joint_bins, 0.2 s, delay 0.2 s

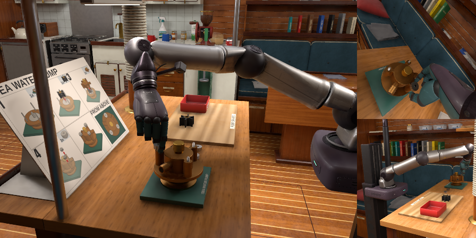R joints -4 67 73 38 -27 92 -79, 569 338 111, 0 -1 -100, -56 83 -1, 17, tips 15 24 124, 15 70 126, 7 44 71, -10 40 63, -22 40 56. Torso joints 579. Base. Camera 342 964 432, 25 -90 -36, -96 -27 1

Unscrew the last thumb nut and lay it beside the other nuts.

133 93 100 168 126 70 213 47 128 128 128 128 128 128 128 128 129 128 128 129 129 128 129 128 128 128 128
